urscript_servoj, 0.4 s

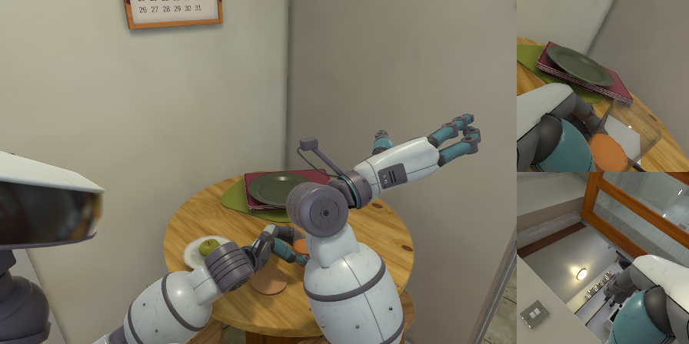R joints 67 30 -4 140 129 89 -77, 634 -455 429, 90 -42 11, -43 -84 34, 119, tips 21 -14 152, 30 130 154, 6 130 155. L joints 68 6 -51 114 -3 -68 104, 720 -256 56, 30 -82 -48, -94 -34 0, 56, tips 22 -19 154, 30 -95 155, 6 -96 155. Torso joints 254. Camera 22 -260 648, 87 15 -46, 16 -99 -2
servoj([1.1633, 0.5260, -0.0672, 2.4423, 2.2599, 1.5564, -1.3525]) # right
rq_move(0) # right
set_thumb([0.021, -0.014, 0.152]) # right
set_index([0.030, 0.130, 0.154]) # right
set_middle([0.006, 0.130, 0.155]) # right
servoj([1.1954, 0.1046, -0.8875, 1.9845, -0.0568, -1.1798, 1.8148]) # left
rq_move(134) # left
set_thumb([0.022, -0.019, 0.154]) # left
set_index([0.030, -0.095, 0.155]) # left
set_middle([0.006, -0.096, 0.155]) # left
set_torso([0.254])

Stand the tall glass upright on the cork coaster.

rq_move(172) # left
set_thumb([0.023, -0.046, 0.148]) # left
set_index([0.030, -0.078, 0.151]) # left
set_middle([0.006, -0.088, 0.152]) # left
